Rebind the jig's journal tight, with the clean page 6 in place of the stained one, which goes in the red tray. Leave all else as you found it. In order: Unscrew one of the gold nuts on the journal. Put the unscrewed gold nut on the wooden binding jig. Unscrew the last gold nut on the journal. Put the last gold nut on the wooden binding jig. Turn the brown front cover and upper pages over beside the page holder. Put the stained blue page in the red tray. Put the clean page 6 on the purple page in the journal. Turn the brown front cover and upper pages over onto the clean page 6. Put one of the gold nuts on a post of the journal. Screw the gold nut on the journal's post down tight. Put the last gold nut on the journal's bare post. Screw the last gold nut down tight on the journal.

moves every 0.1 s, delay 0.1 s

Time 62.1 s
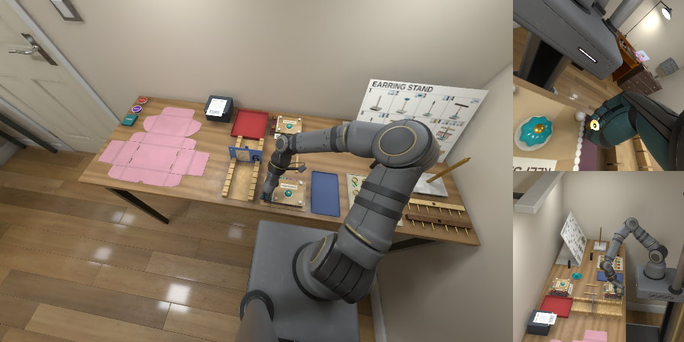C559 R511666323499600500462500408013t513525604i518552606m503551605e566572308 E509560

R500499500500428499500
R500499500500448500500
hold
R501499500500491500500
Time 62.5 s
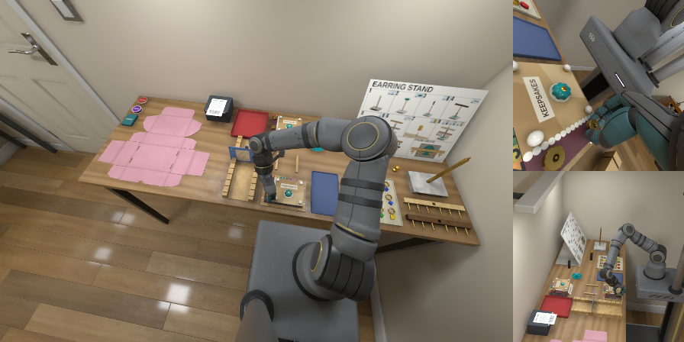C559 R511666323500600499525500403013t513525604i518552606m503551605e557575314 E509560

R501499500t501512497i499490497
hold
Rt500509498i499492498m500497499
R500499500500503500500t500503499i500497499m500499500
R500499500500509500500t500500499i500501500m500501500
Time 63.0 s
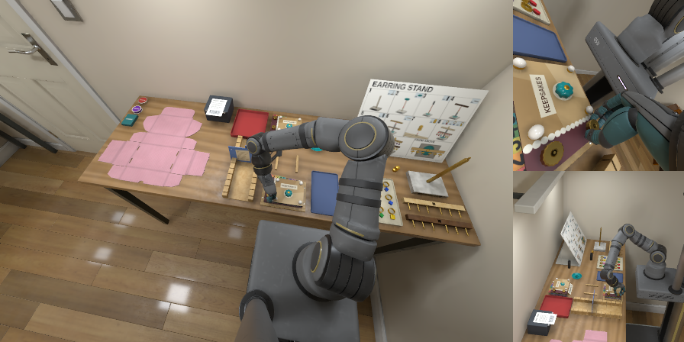C559 R511666323500600499529499404014t513525604i518552606m503551605e556575314 E509560

R501499500500529500500t500499500i500501500m500501500
R501499500500551500500t500499500i500502500m500502500
R501499500500567500500t500498500i500502500m500503500
R501500500500573500500t500495500i500506500m500507500
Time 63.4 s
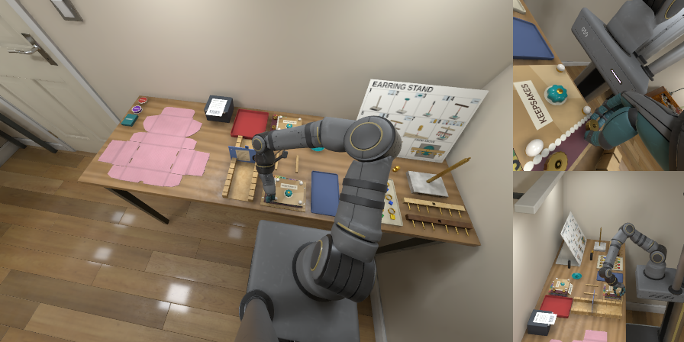C559 R511666323500600500492500400018t513523604i519554606m503552605e563573310 E509560

R501500501500574500500e530477467
R501499500500574500500t500498500i499503499
R501499501500574500500
R501499500500570500500
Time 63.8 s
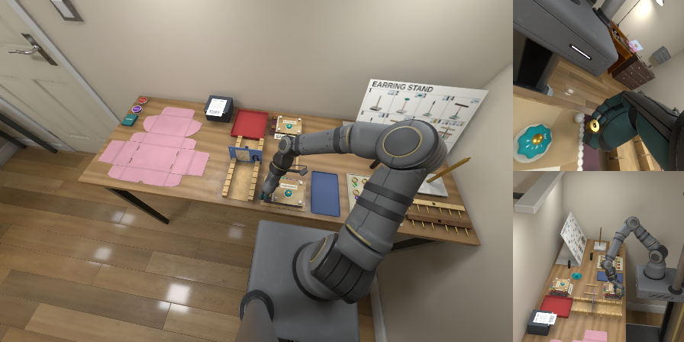C559 R511666323500600500425500434027t512519604i518559606m503559605e570567302 E509560

R502500500500550500500
R501500500500526501500
hold
R500500500
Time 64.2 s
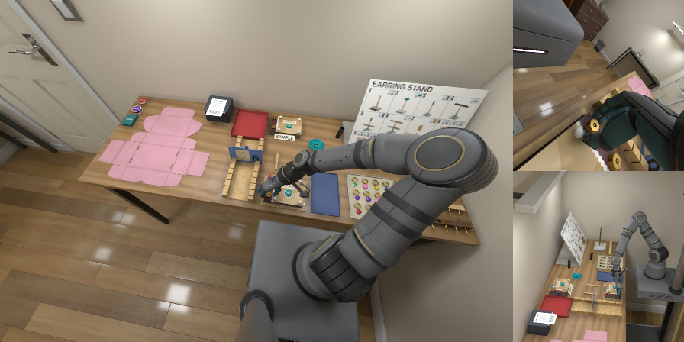C559 R511666323500600500400500493027t512519604i518559605m503559605e574561292 E509560

hold
Rt500503500i500498500m501497500
Rt500505500i500496500m501495500
Rm500495500
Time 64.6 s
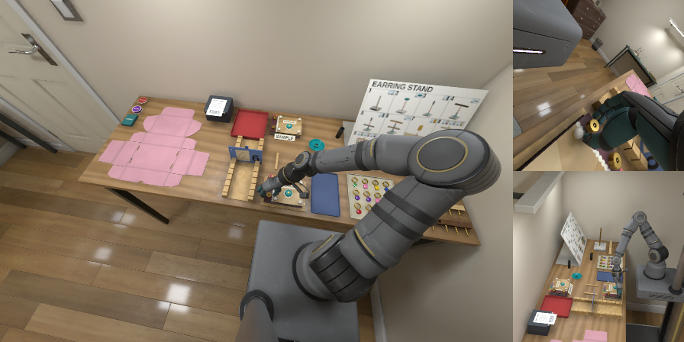C559 R511666323500600500400500493025t513520604i518558605m503558605e575561292 E509560

Rt500504500i500496500m500495500
Rt500503500i500496500m500495500
Rt500503500i500496500m500495500
Rt500502499i500499499m500499499
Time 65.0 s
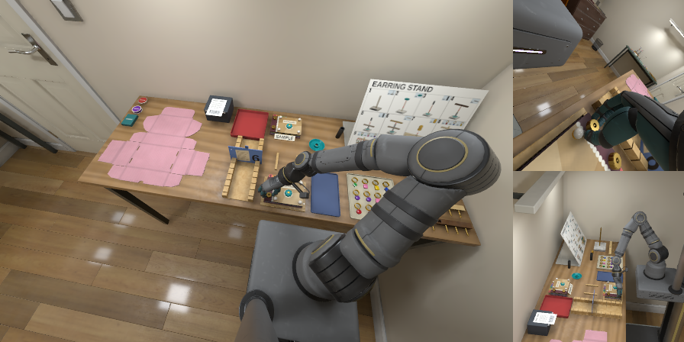C559 R511666323500600500400500493016t513524604i518554605m504552606e575561292 E509560

Rt501508498i500496499m500498499
Rt501513496i500493498m500496498
Rt501514496i500492498m500495498
R500499500500496500500t501514496i499491497m500494498
R500499500500475500500t501511497i499492498m500495498
R500499500500451500500t501509497i499493498m501496498
R500499501500433500500
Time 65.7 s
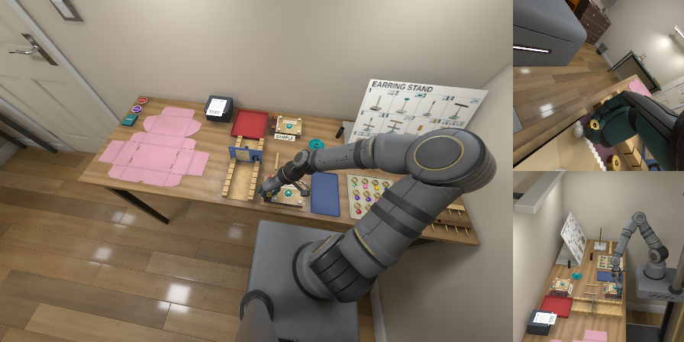C559 R511666323499600500402499479014t513526604i518553605m503551605e575562293 E509560

R501500501500426500500t500511497
R501500500500424500500t500513496i500492497
R501500500500424499500t500514496i500491497m500495498
R501499500501424499500t499511497i500492498m500496499
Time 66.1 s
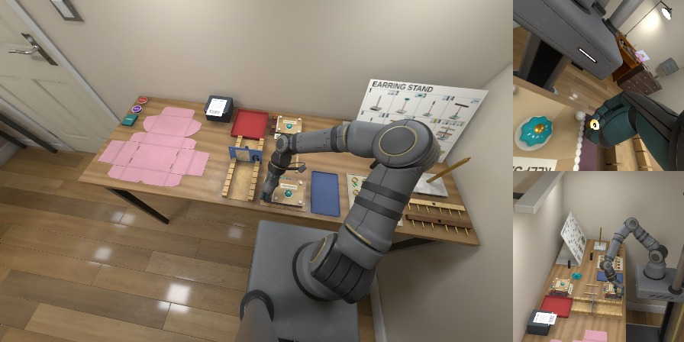C559 R511666323499600500452499412014t514526604i518553605m504552605e569570305 E509560

R500499501501428500500t500513496i499492497m500495498
R500499501500449500500i499491497
Rt500511497i499492498
R501499500500492499500t500513496i500491497
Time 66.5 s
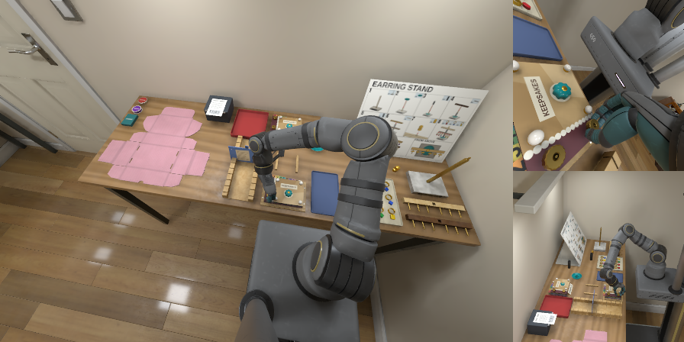C559 R511666323499600500526500403013t513526604i518553605m503551605e557575313 E509560

Rt500511497i500493498m500496499
R501500500500500500500
Rt500508498i499495499m500497499
R501500500500503500500t500503499i500498499m500499499
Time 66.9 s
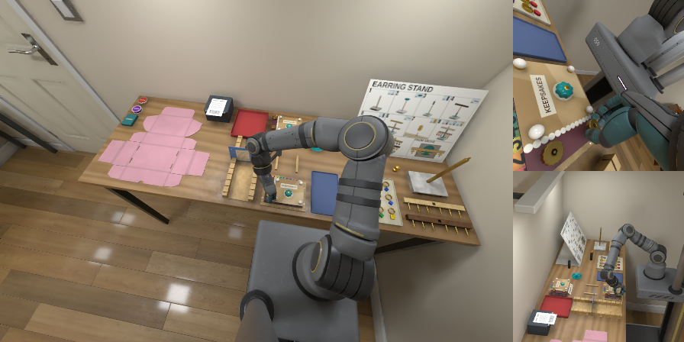C559 R511666323500600500529500404014t513526604i518553605m503551605e556575314 E509560

R501499500500509500500t500499500i500501500m500501500
R501500500500529500500t500499500i500501500m500501500
R501500500500551500500t500498500i500502500m500502500
R501500500500567500500t500498500i500502500m500503500
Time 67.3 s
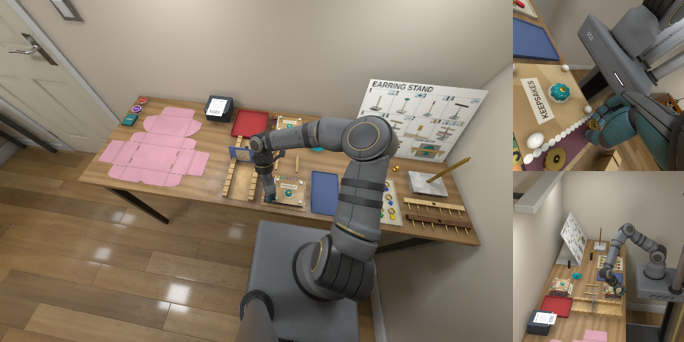C559 R511666323500600500511500401017t513524604i518555605m503553605e557575313 E509560

R501499500500573500500t500496500i500504500m500506500
R500499500500574500500
R500499500500574501500
R500499500500574501500
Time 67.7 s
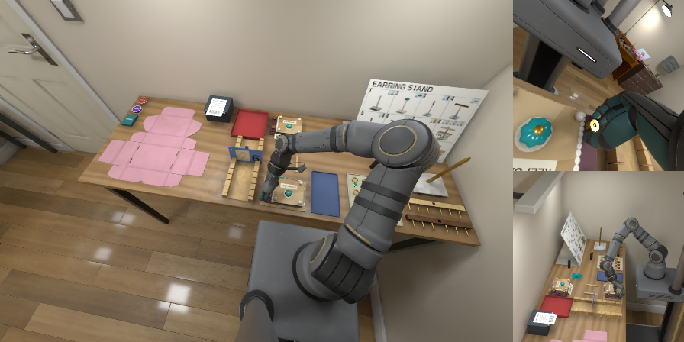C559 R511666323500600500425500433026t512520604i518559605m503558605e571567302 E509560

R501499500500570501500
R502499500499550500500
R502500500500527500500
R501500501500508500500
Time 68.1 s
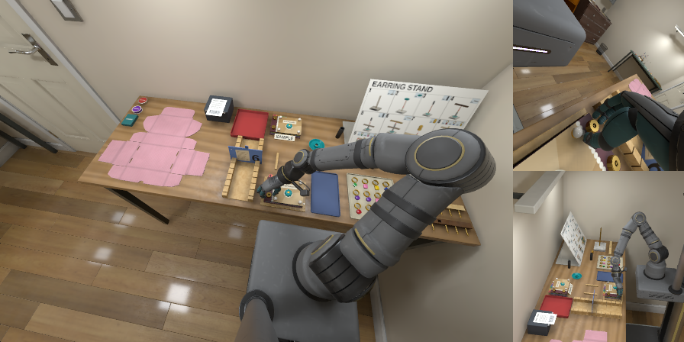C559 R511666323500600500400500490026t512520604i518559605m503559605e575562293 E509560

hold
hold
Rt500503500i500497500m501497500
Rt500505500i500495500m501495500
Rt500505500i500495500m500495500
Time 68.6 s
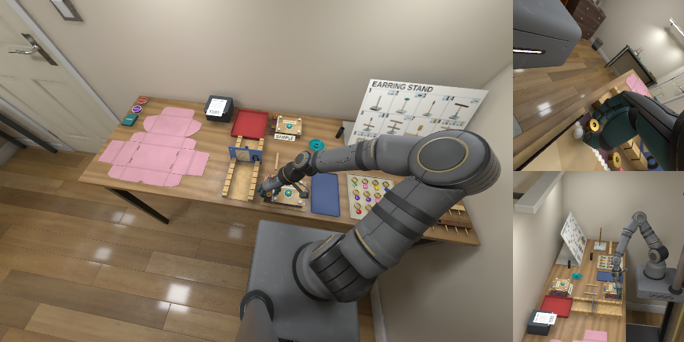C559 R511666323500600500400500494024t513521604i518558605m503558605e576561292 E509560

Rt500505500i500495500m500495500
Rt500504500i500499500m500495500
Rt500499500m500494500
Rt500501500i500498500m500499500
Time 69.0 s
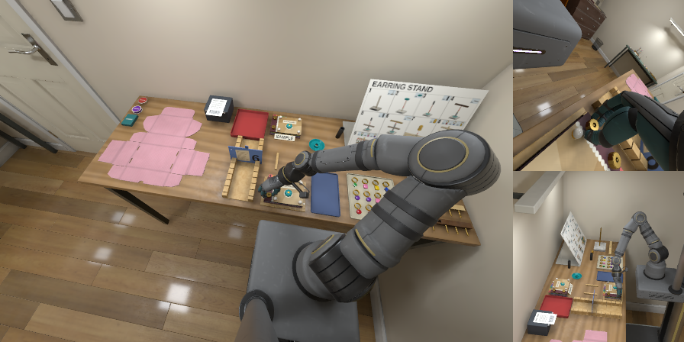C559 R511666323500600500400500493016t513524605i518555606m504552606e576561292 E509560

Rt501507498i499494498m500498498
Rt501512497i499491498m500497498
R501500500
R501500500500496500500i500492498
R500499500500475500500e493505514
R500499500500451500500t502511497i500491497m500496498
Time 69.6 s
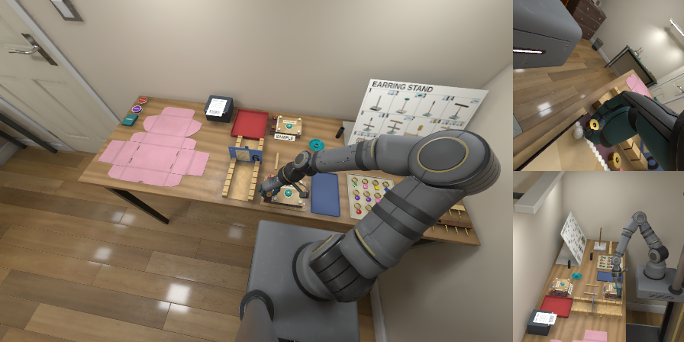C559 R511666323500600500400500491014t512526604i518554606m503551605e575562293 E509560

R500500500500432500500
R501500500500426500500t501511497
R501500500500424500500t500513496i499491497
R501499500500424500500t500514495i499490497
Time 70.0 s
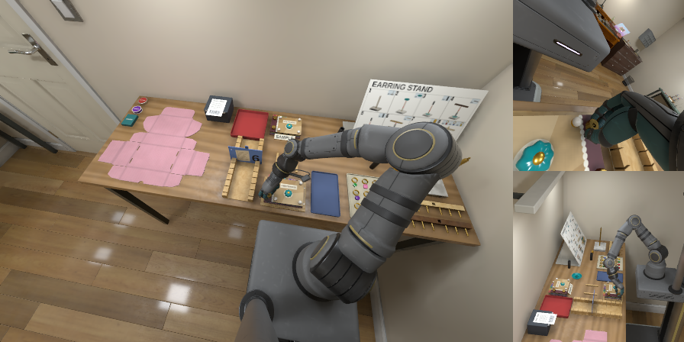C559 R511666323499600500434500425013t513525605i518553605m503550605e568570305 E509560

R501500500500424500500t500513496i499491497
R501499500500429500500t500514496i499490497
R500499500500450499500t500512496i500491497
R500499500500474499500t500511497m501497499
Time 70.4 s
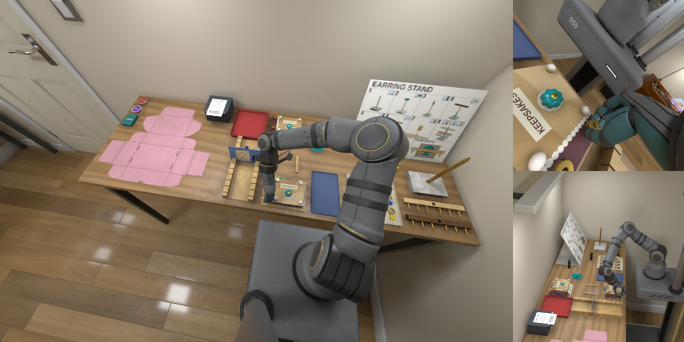C559 R511666323499600500506500400013t513526604i518553606m503551605e559574312 E509560

Rt500510497i500492497m501498499
hold
Ri499492498
Rt500507498i499494498m500498499
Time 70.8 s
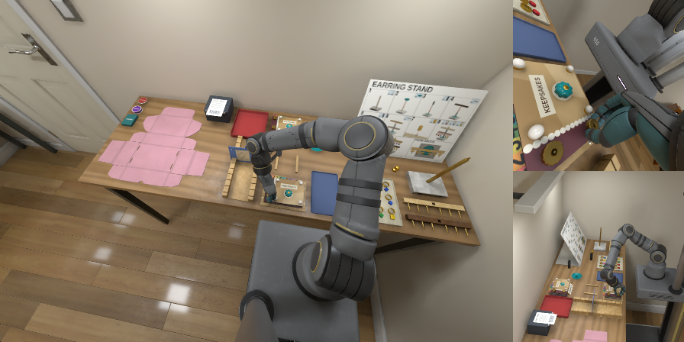C559 R511666323500600499529499404014t513526604i518554605m504551605e556575314 E509560

R501500500500503500500t500502500i500498500m500499500
R501500500500509500500t500499500i501500500m500501500
R501500500500529500500t500499500i500501500
R501500500500550500500t500498500i500502500m500502500
R501499501500566500500t500498500i500503500m500503500
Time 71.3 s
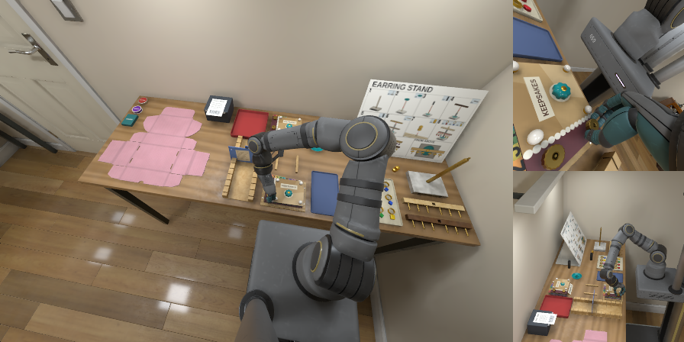C559 R511666323500600500518499402017t513524605i519555606m503552605e557575314 E509560

R501499500500572501500t500496500i500505500m500506500
R501499501500574501500t500496500i499503500
R501499500500575500500m500504500
R501499501500575500500t500499500
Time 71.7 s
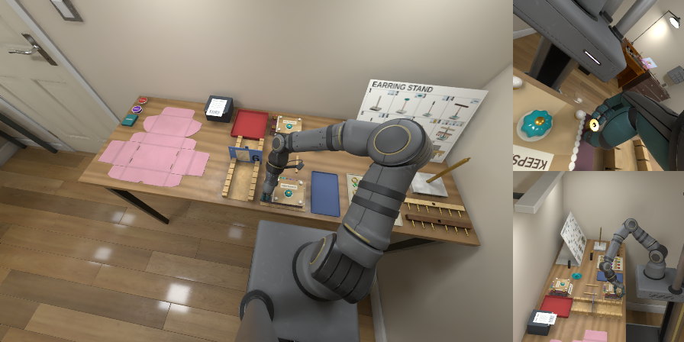C559 R511666323500600500442500419025t513521605i518559606m503557605e569570305 E509560

R501500500500570500500
R501500500500550500500
hold
hold
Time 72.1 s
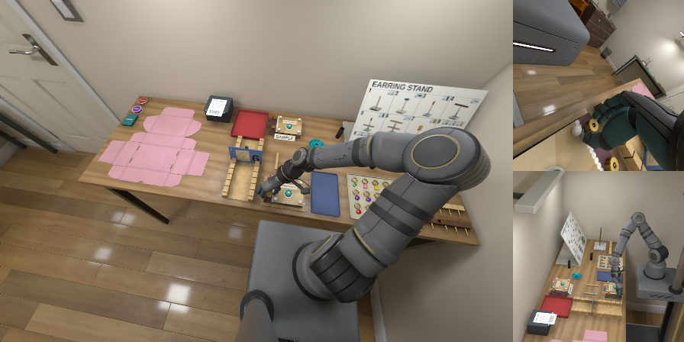C559 R511666323500600500400500490027t512519605i518559606m503559605e575561292 E509560

R501500500500501501500
hold
hold
hold
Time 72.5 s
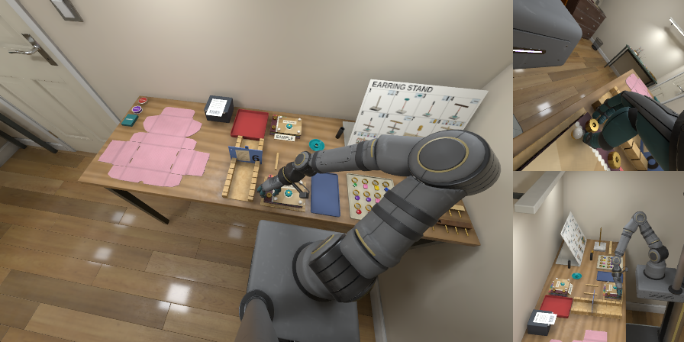C559 R511666323500600500400500494027t512519605i518559606m503559605e576562292 E509560

Rt500504500i500496500m500497500
Rt500506500i500494500m500495500
Ri500493500m500495500
Rt500505500i500493500m500495500
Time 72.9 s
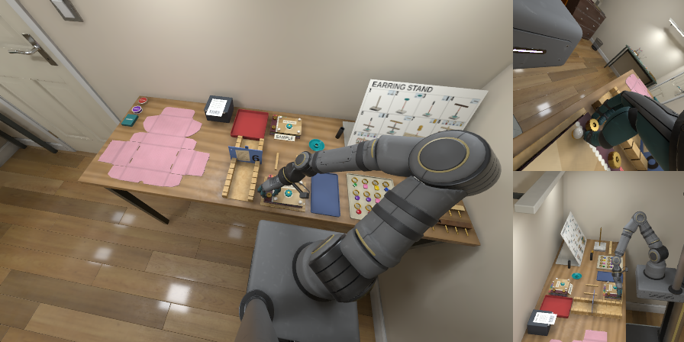C559 R511666323500600500400500494018t513524605i518555606m503555605e576562292 E509560

Rt500501500i500498499m500495500
Rm500495500
Rm500495500
Rt501506499i500494499m500499500
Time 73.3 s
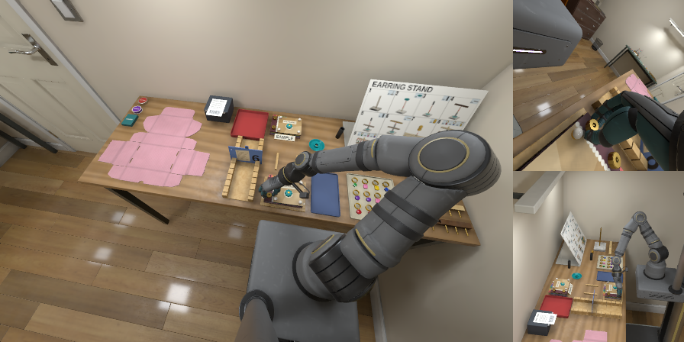C559 R511666323500600500400500494016t513524605i518554605m503551606e576562292 E509560

Rt501511497i499490498m500499498
Rt501513496i499489497m500498498
R500500500500496500500
R500499500500475500500t501511497e492505514
R499499500500451500500i500490497
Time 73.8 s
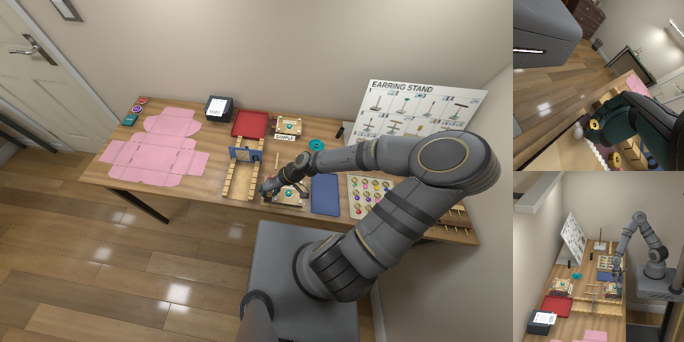C559 R511666323500600500400500493014t513526604i518553606m503551605e576562292 E509560

R500499501500432500500
R500500501500425500500t501512496
R501500500500424500500t501514496i499490497m500497499
R501500500500424500500t501515495i499488496
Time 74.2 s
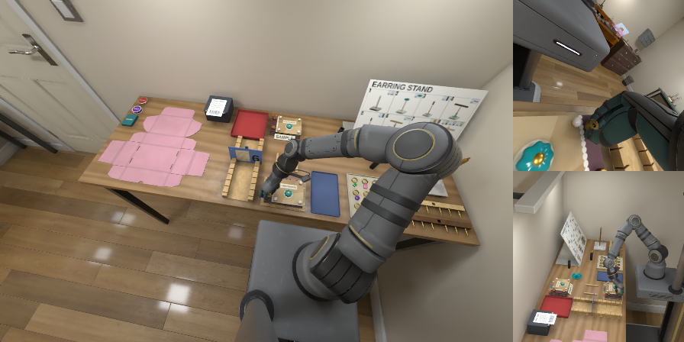C559 R511666323499600500426499433014t513525605i518553606m503551605e571568302 E509560

R501499500500424500500t501516495m501496498
R500499500501428500500
R500499501501449499500
R501499500500473499500
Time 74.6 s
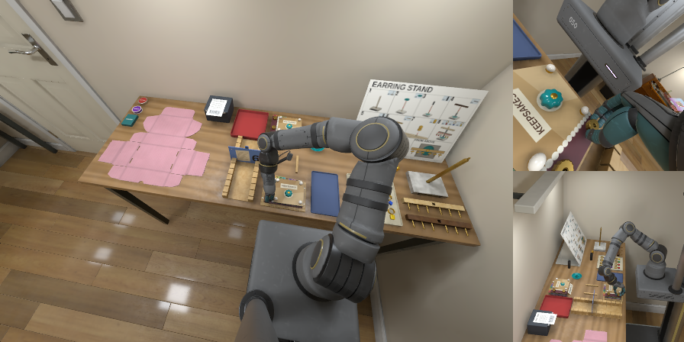C559 R511666323499600500516500401013t512526604i518553606m504551605e557575313 E509560

hold
R501500500500499500500
hold
hold
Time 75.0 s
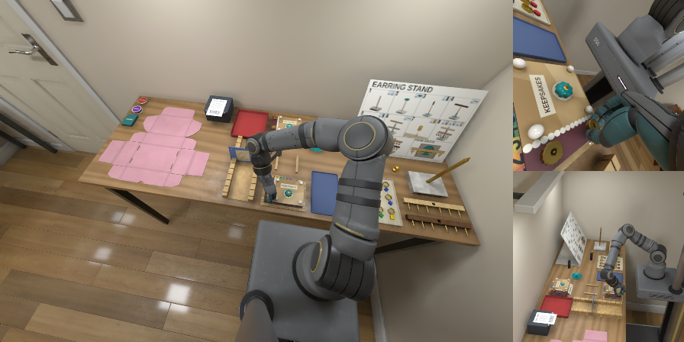C559 R511666323500600499529499404013t512526604i518553606m504551605e556575314 E509560

R501499500500503500500t502512497i499491497m500497499
R501499500500509500500t501504499i500497499m500499500
R501499500500529500500t500499500i500501500m500501500
R501500500500551500500t500499500m500501500
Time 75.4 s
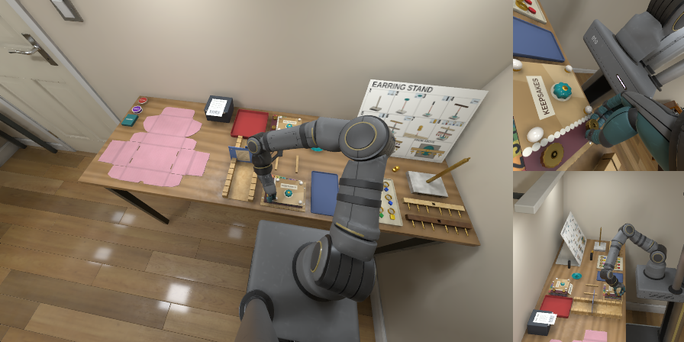C559 R511666323500600500524500403014t512525605i519553606m504551605e556575314 E509560

R501500500500567500500t500498500i500502500m500502500
R501500500500573500500t501498500i500502500m500503500
R500499500500574500500t501495500i500506500m500506500
R500499500500574501500
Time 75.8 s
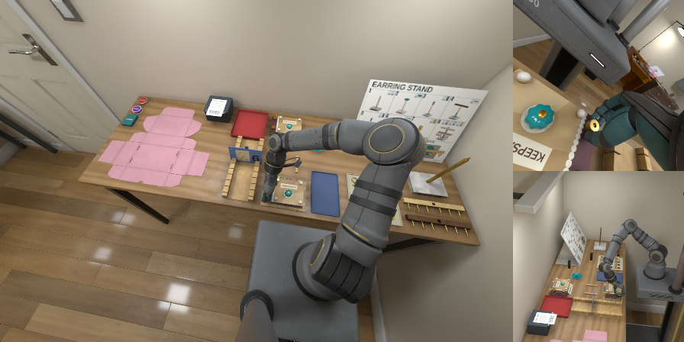C559 R511666323500600500451500413020t512522605i519555606m504554605e565571308 E509560

R500499501500574501500t500498500i499503500m500504500
R501499501500571501500
R502500500500551500500i499500499
hold
